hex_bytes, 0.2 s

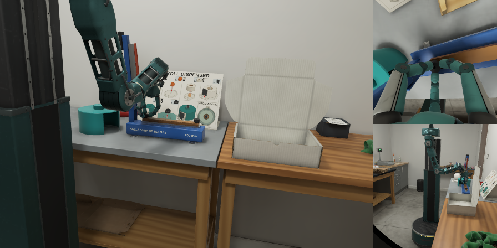R -166 275 1184, -12 97 22, 48 25 -84, 19, tips 0 -13 148, 16 9 151, -18 11 152. Base. Camera 373, 1 26 97, 100 -4 0

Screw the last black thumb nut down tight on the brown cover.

800800800800800800D7C8007E180B8228198077DE819808800800800
